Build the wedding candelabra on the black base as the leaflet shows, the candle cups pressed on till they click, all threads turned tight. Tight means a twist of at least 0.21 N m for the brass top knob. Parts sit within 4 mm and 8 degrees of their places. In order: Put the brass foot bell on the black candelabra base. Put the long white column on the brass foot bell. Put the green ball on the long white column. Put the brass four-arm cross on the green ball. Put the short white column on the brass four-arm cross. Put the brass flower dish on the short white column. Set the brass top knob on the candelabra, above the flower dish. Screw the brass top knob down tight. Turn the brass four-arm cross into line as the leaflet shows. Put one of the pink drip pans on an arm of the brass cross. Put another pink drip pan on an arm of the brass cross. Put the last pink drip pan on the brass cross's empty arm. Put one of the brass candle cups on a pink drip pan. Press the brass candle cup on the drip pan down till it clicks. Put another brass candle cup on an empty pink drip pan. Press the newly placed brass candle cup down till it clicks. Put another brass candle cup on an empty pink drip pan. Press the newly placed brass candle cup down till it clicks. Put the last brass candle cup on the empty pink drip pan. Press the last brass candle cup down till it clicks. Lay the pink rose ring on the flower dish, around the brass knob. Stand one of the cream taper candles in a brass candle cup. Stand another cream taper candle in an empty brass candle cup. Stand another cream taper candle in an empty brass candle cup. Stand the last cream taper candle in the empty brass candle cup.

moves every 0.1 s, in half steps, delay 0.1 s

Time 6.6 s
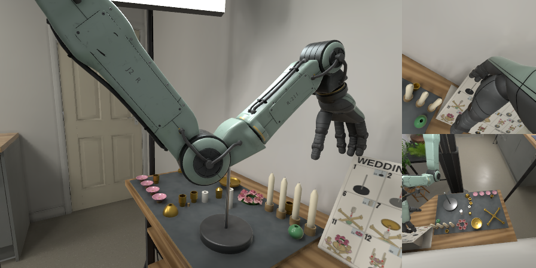C510 R595535390500600500589500546115t519487648i527625649m505626650r484626645e505530355

hold
R489502505500498500500
R470504514500492500500
R445506525500486500500
R424508536500482500500
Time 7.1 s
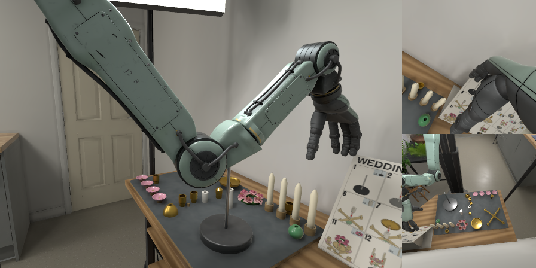C510 R591535392500600500587500550115t519487648i527625649m505626650r484626645e503531355

R414510539500482500500
R413512541500482502500
R412512539500484502500
R410512538500486502500
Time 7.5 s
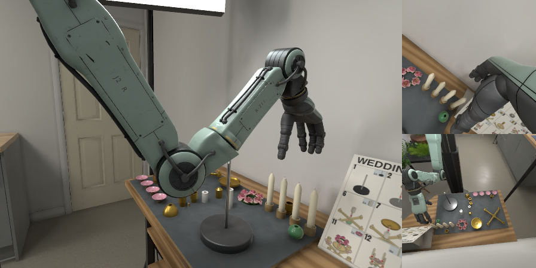C510 R572538400501600500579499561115t519487648i527625649m505626650r484626645e493538356

R410510538500490502500
R408510538500492502500
R408510538500494502500
R410510538500494502500
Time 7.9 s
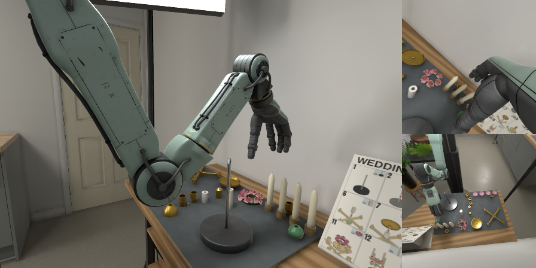C510 R552540409501600500575499566115t519487648i527625649m505626650r484626645e480543357

R410512534500494502500
R409510530500494502500
R409510528500492502500
R407510526500492502500
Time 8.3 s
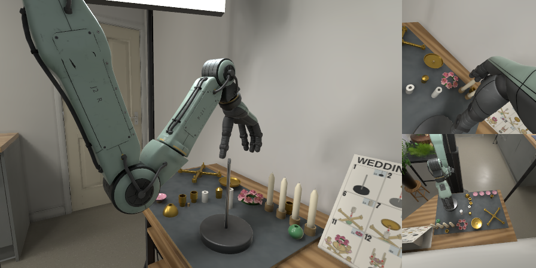C510 R532542416501600500572499570115t519487648i527625649m505626650r484626645e468547356

R406510522500492502500
R407508516500490502500
R421506512500490502500
R440506508500492502500
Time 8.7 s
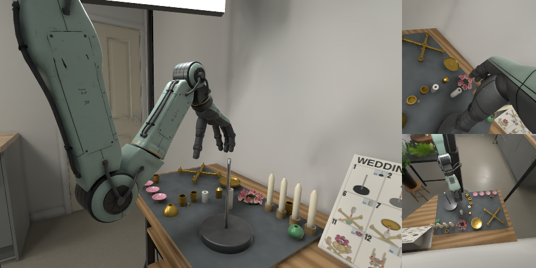C510 R511544420501600500567500574115t519487648i527625649m505626650r484626645e457550352

R466504504
R488502502
hold
hold
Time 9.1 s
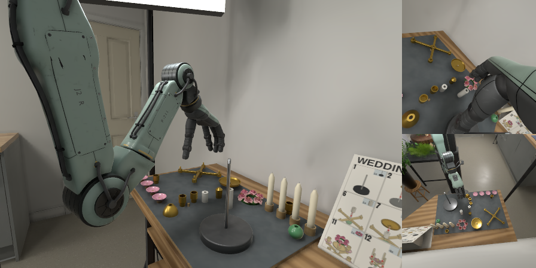C510 R505545421500600500565500576115t519487648i527625649m505626650r484626645e453551349

hold
R500494500
R500484500e500484500
R500476500e498472496
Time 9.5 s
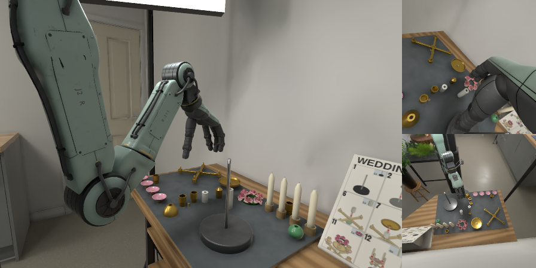C510 R505544421500600500565500576115t519487648i527625649m505626650r484626645e453550350

R500478500e498474496
hold
hold
hold
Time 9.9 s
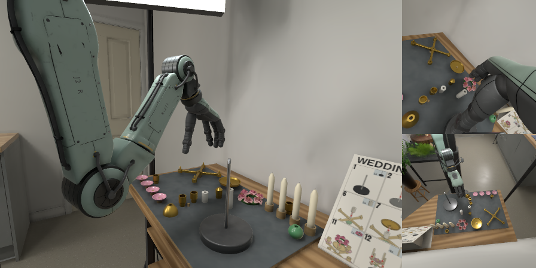C510 R505540421500600500565500576115t519487648i527625649m505626650r484626645e453546349

hold
hold
hold
B500500496
B500500489
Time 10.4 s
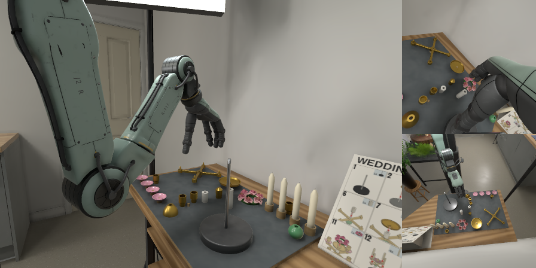C510 R505540421500600500565500576115t519487648i527625649m505626650r484626645e453546349

B500500480
B500500473
R502498498 B500500467
B500500461
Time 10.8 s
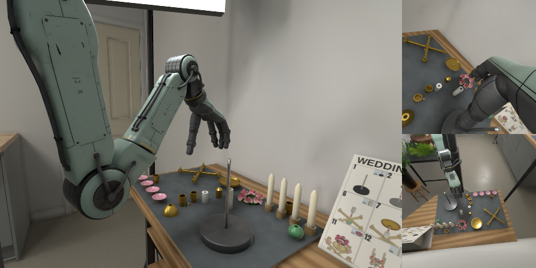C510 R510540417500600500569500572115t519487648i527625649m505626650r484626645e454546348

B500500455
B500500450
B500500445
R502500498 B500500441
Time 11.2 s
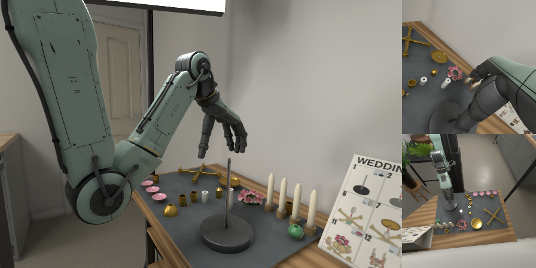C510 R521540405500600500578500563115t519487648i527625649m505626650r484626645e456546344

B500500438
B500500436
B500500434
B500500433
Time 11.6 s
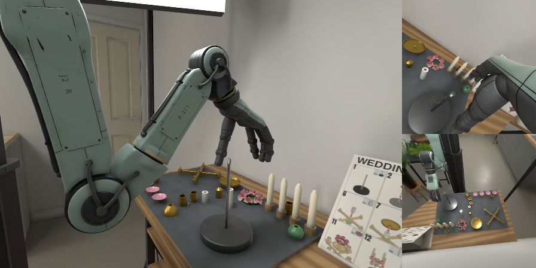C510 R533540386500600500588500547115t519487648i527625649m505626650r484626645e458546339

B500500433
B500500435
B500500437
B500500439
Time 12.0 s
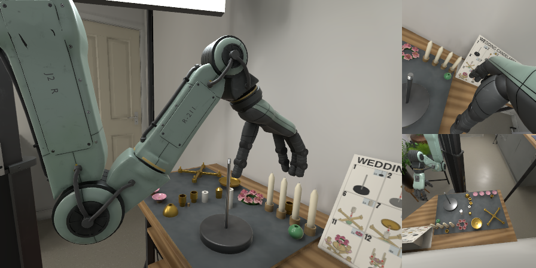C510 R542540363500600500596500528115t519487648i527625649m505626650r484626645e459546332

B500500442
B500500446
B500500451
R500500502 B500500457
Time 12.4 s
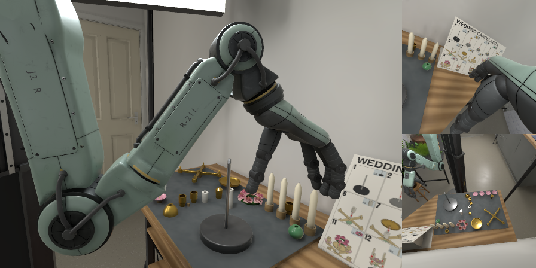C510 R546540341500600500600500510115t519487648i527625649m505626650r484626645e459546326

B500500463
B500500469
B500500476
B500500483
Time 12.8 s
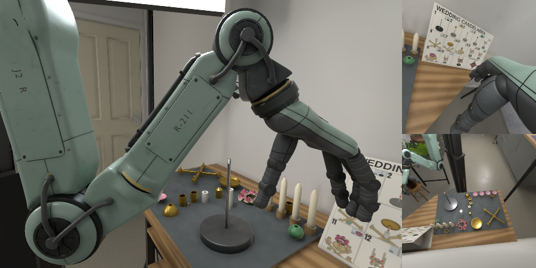C510 R547540327500600500600500498115t519487648i527625649m505626650r484626645e458546322

R500500502 B500500490
B498500497
B492500500
B481500501
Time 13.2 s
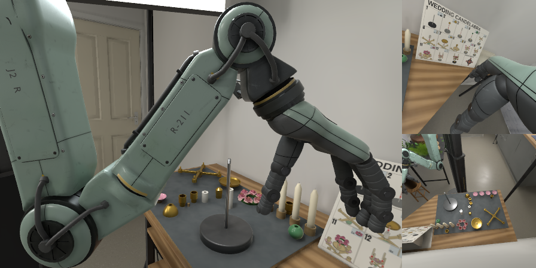C510 R547540323500600500600500495115t519487648i527625649m505626650r484626645e458546321

B470500501
B460500501
B453500500
B447500500
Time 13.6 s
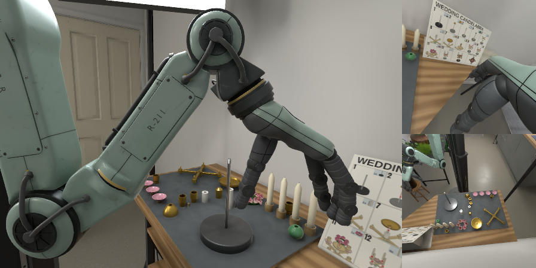C510 R536540329500600501600501495115t519487648i527625649m505626650r484626645e447546327

B444500500
B444500500
B445500501
B449500501
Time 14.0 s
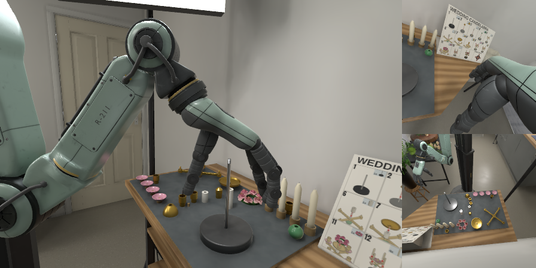C510 R514540339500600500600500495115t519487648i527625649m505626650r484626645e425546337

B455500500
B463500500
B472500500
B483500500
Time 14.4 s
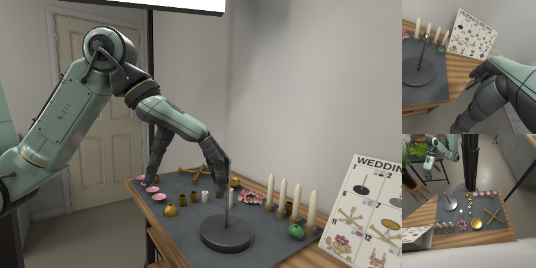C510 R495540348500600500600500495115t519487648i527625649m505626650r484626645e407546346

B493500501
B499500504
B501500510
B501500518
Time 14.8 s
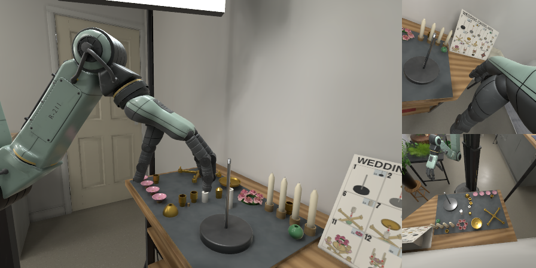C510 R491540350500600500600500495115t519487648i527625649m505626650r484626645e402546348

B500500525
B500500531
R498500502 B500500536
B500500542
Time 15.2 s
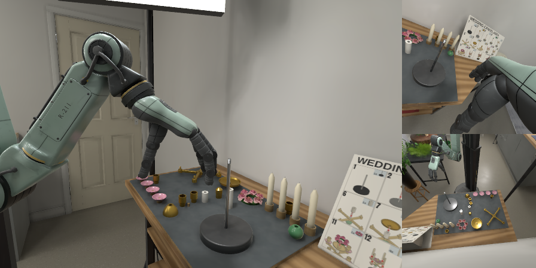C510 R491540359500600500600500502115t519487648i527625649m505626650r484626645e403546350

B500500547
B500500552
R498500502 B500500557
B500500560
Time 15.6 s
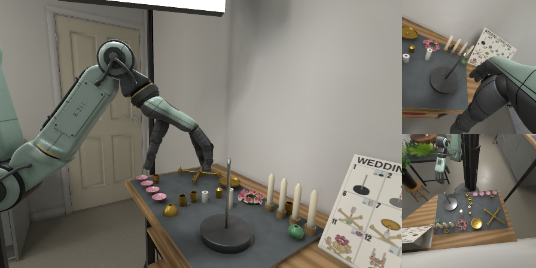C510 R490540376500600500599500517115t519487648i527625649m505626650r484626645e404546354

B500500563
B500500565
B500500567
B500500567
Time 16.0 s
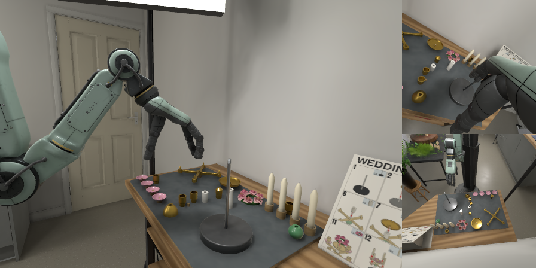C510 R484540399500600500594500535115t519487648i527625649m505626650r484626645e403546361

B500500567
B500500567
B500500566
B500500563
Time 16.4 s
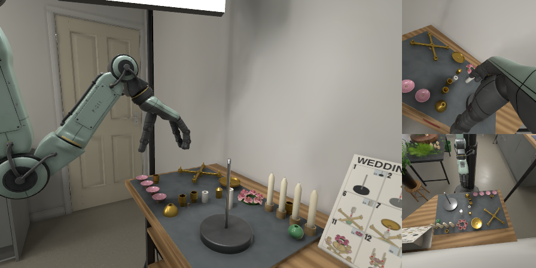C510 R472540421500600500584500554115t519487648i527625649m505626650r484626645e402546367

B500500560
B500500557
B500500554
B500500549
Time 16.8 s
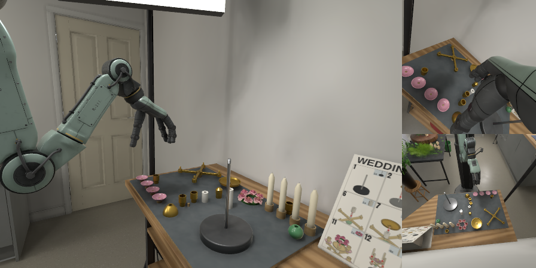C510 R458540439500600500573500569115t519487648i527625649m505626650r484626645e399546373

B500500544
B500500539
B500500533
B500500526
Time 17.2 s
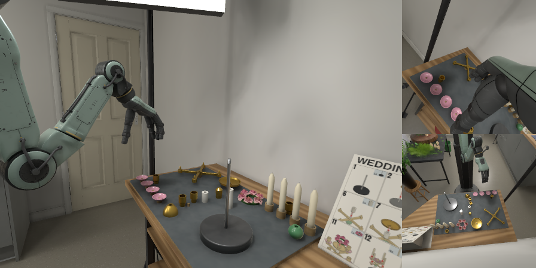C510 R446540450500600500562500578115t519487648i527625649m505626650r484626645e397546376

B500500519
B500500513
R502500498 B500500506
hold
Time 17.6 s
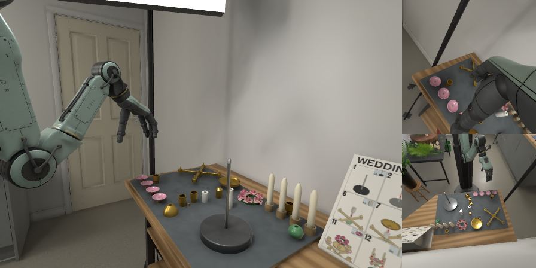C510 R440540455500600500557500582115t519487648i527625649m505626650r484626645e395546378

R502498500
hold
R500500500
hold
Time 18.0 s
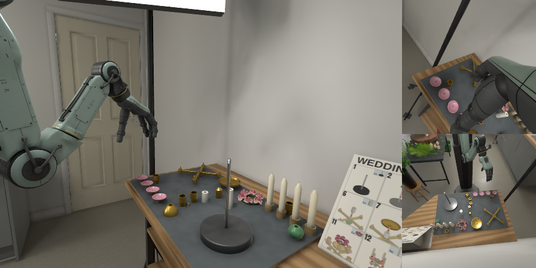C510 R440540455500600500557500582115t519487648i527625649m505626650r484626645e395546378

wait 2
Ri499500500m500497500
Ri497500500m500477497r500485501
Ri495500500m501444479r500454492
Ri494500499m502435451r502428461
Rm502455447r503441442
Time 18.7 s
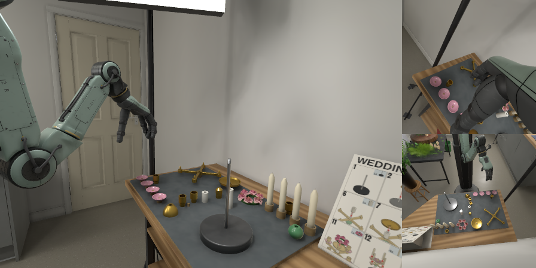C510 R440540455500600500557500582105t519487648i524625649m505597645r484606646e395546378

Rm502483463r503472449
Rm501497486
Rm500500495r500499491
Rt500501500i499501500r500501495
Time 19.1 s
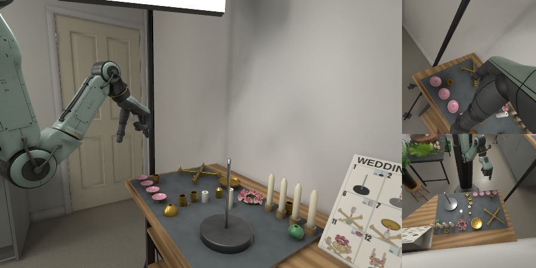C510 R440540454500600500557500582080t520487647i520620650m508552591r487548585e395546378

R507506495502502502500t500504501i499497500m500500499r500501496
R516512486502504502500t500507501i500494500
R527522476504508503500t500509501i500491500
R536530467507510507500t500510501i500491500
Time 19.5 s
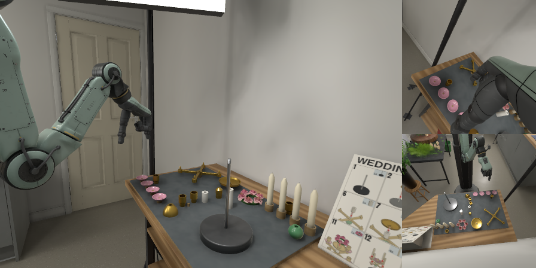C510 R442542453499600501558500581075t520491648i520616650m508553589r487549580e395546376

R544536462509512507500t500510500i500490500
R549538459511514507500t500511500i500490497
R549538457509514507500t500510499i500489491
R549540457509514507500t500508497i500494493
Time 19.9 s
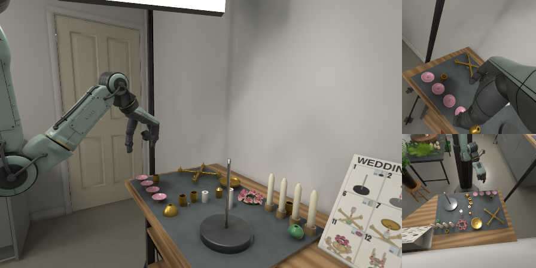C510 R451549446493599508565498576055t520504649i520603650m508553589r487549580e390547369

R549540459509514507500t500509491i500496492
R547540458509514507500t501507494i500498499
R549538457509514507500t500513502i501487497m500500498r500500498
R549540457509514507500t500497503i501499497m500499500r500499500
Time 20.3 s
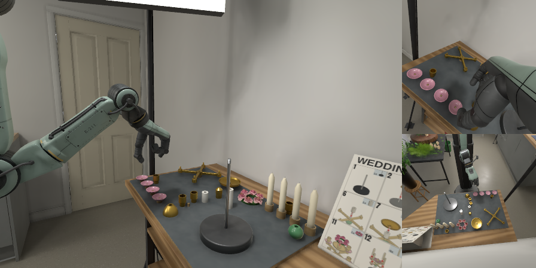C510 R461558437488598516573498568039t520516642i520595640m508553589r487549580e385547365

R547540460509514507500t500500493i500502497m500500501
R545542460509516507500t500508494i500496500m500500499r500500499
R541548460509516509500t499497497i500503500m500500499r500501500
R536554465509516509500t500497496m500500501
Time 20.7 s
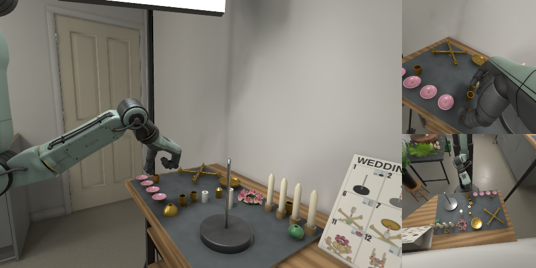C510 R472567428484595525580498560032t521521640i520592638m508552589r487548579e384547366

R532558470509516507500t500505498i501495498m500500499r500500499
R529564472509514507500t500498499i500502499m500500499r500500499
R524564479507512505500t500498499m500500501r500500501
R517562488504510503500t500495498
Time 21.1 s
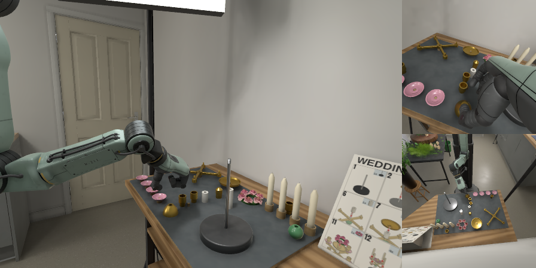C510 R479580421481592534586499550029t520523638i521589637m508552588r487549578e384547366

R508552497502506502500
R500536502
R498518502
hold
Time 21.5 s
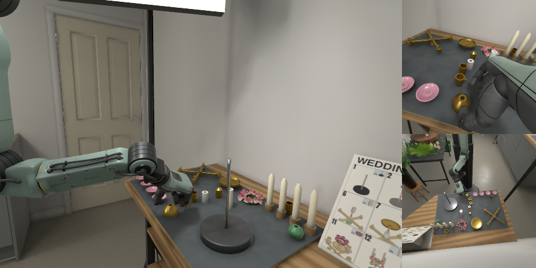C510 R481591420480590538589500546036t520518636i521594637m508552590r487549580e383547366

R500500500
hold
hold
R498510502
R497522506
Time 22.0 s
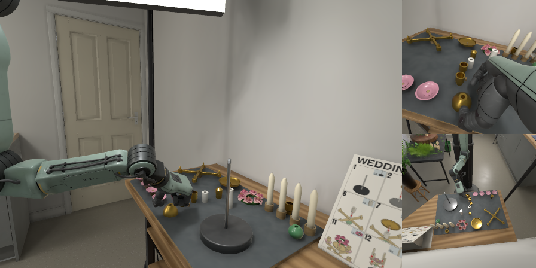C510 R481592420481591537589500546036t520518636i521594637m508552590r487549580e383547366

R497532506
R497536506
R495534507
R497530506t500501499i500499499
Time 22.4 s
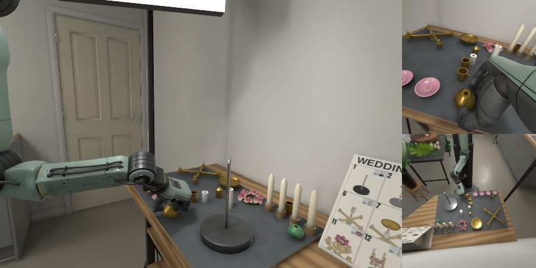C510 R480598421480591537589500546036t520518636i521594637m508552590r487549580e382547366

R499524504t501504493i501495493
R498516502t501505492
R498512502t501505495i501495496
R497512504t501504498i501496499
